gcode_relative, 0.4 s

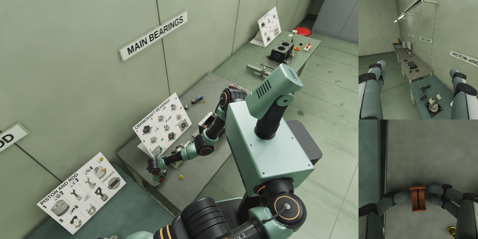R 489 -225 0, -3 -4 -100, -59 -81 6, 36, tips 0 -27 129, 12 26 131, -12 26 131. L 556 351 877, 95 25 -17, 25 -97 -6, 126, tips 0 75 145, 12 -74 147, -12 -74 147. Base. Camera 366 380 1315, -5 -64 -77, -99 15 -7

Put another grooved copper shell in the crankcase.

T1 G91 G1 X0.0 Y0.0 Z0.0 A0.0 B0.0 C0.0 S23.9
T1 M100 (thumb) 0.0 5.9 0.7
T1 M100 (index) 0.0 -8.2 0.1
T1 M100 (middle) 0.0 -6.8 0.1
